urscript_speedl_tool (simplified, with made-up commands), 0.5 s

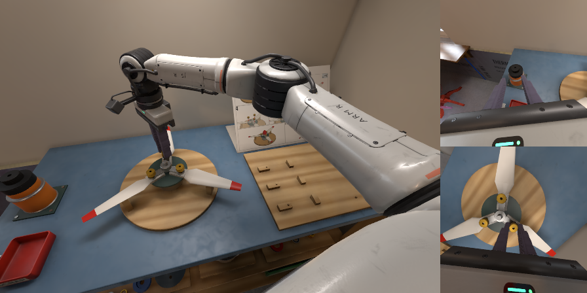R -177 384 406, 0 100 0, -69 0 72, 23. L -490 268 190, -43 67 61, 82 0 58, 43. Base. Head -28 42. Camera 493, 0 67 74, 100 0 0

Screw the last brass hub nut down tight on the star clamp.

right: speedl(in_tool([0.001, 0.000, -0.002, 0.00, 0.00, 1.98]), a=5)
right: rq_move(255)
left: speedl(in_tool([0.000, 0.000, 0.000, 0.00, 0.00, 0.00]), a=5)
left: rq_move(169)
set_base([0.000, 0.000, 0.000])
set_head([0.00, 0.00])
